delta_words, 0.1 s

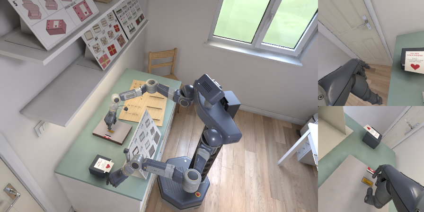R -245 1337 1081, 5 99 11, -39 12 -91, 17, tips 17 30 106, 15 80 113, 6 44 73, -10 40 65, -22 39 59. L -143 1231 577, -6 99 11, 90 1 43, 62, tips 15 6 125, 15 -99 125, 6 -43 74, -9 -40 66, -21 -39 60. Base. Camera 1422, 7 70 71, 100 -9 0

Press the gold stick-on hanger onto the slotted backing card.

R right 16 up 18 away 2 tipaway 0 open 4t499494500i500501501m499500501r500500501l500500501 L left 1 close 1t500500500i500500500m500499500r500500500l500500500 B500500500
